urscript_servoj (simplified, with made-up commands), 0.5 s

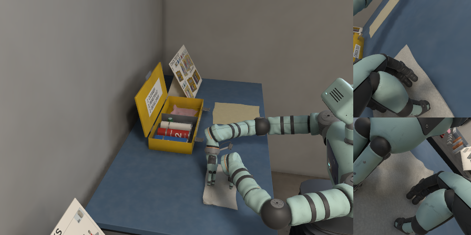R joints 84 29 -48 66 117 -87 -18, 598 11 13, 0 0 -100, 1 100 0, 35, tips 13 15 104, 18 63 105, 3 63 105. L joints 90 48 -71 96 121 -63 -13, 514 12 14, 1 0 -100, 1 100 0, 36, tips 13 -15 104, 18 -64 106, 3 -63 105. Torso joints 157. Base. Camera 564 1129 946, 15 -86 -49, -98 -18 2
right: servoj([1.4575, 0.5005, -0.8422, 1.1527, 2.0395, -1.5234, -0.3077])
right: rq_move(143)
right: set_thumb([0.013, 0.015, 0.104])
right: set_index([0.018, 0.063, 0.105])
right: set_middle([0.003, 0.063, 0.105])
left: servoj([1.5745, 0.8455, -1.2453, 1.6704, 2.1151, -1.1033, -0.2349])
left: rq_move(141)
left: set_thumb([0.013, -0.015, 0.104])
left: set_index([0.018, -0.064, 0.106])
left: set_middle([0.003, -0.063, 0.105])
set_torso([0.157])
set_base([0.000, 0.000, 0.0000])

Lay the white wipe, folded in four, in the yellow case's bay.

right: servoj([1.4543, 0.4996, -0.8422, 1.1499, 2.0374, -1.5220, -0.3124])
right: rq_move(182)
right: set_thumb([0.012, 0.022, 0.104])
right: set_index([0.018, 0.056, 0.105])
right: set_middle([0.003, 0.056, 0.105])
left: servoj([1.5719, 0.8414, -1.2483, 1.6639, 2.1142, -1.1059, -0.2389])
left: rq_move(188)
left: set_thumb([0.013, -0.021, 0.104])
left: set_index([0.018, -0.054, 0.106])
left: set_middle([0.003, -0.055, 0.105])
